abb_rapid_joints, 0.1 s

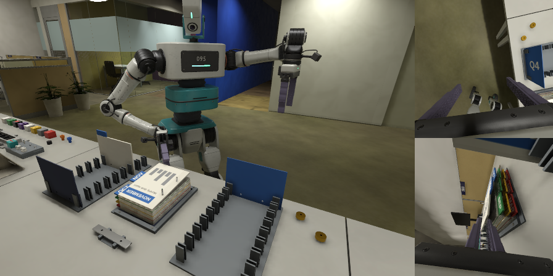R joints -32 35 -34 117 -89 -58 20, 374 -274 91, 97 -23 -9, -8 4 -100, 16. L joints 101 36 -88 83 -82 100 -103, 520 200 302, 0 0 -100, 49 -87 0, 128. Torso joints 384. Base. Camera 1130 -510 512, -81 45 -38, 48 87 1
T_ROB_R: MoveAbsJ [-32.3,35.2,-33.9,117.2,-89.2,-58.0,20.0], vmax, fine, tool0;
T_ROB_R: g_MoveTo 16.2;
T_ROB_L: MoveAbsJ [100.6,35.9,-87.6,83.2,-82.4,99.5,-102.7], vmax, fine, tool0;
T_ROB_L: g_MoveTo 128.0;
Set_torso [384.2];
Set_base [0.0,0.0,0.0];

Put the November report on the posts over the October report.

T_ROB_R: MoveAbsJ [-37.0,43.1,-32.7,123.3,-90.2,-56.2,22.9], vmax, fine, tool0;
T_ROB_R: g_MoveTo 16.1;
Set_base [0.0,0.1,0.0];
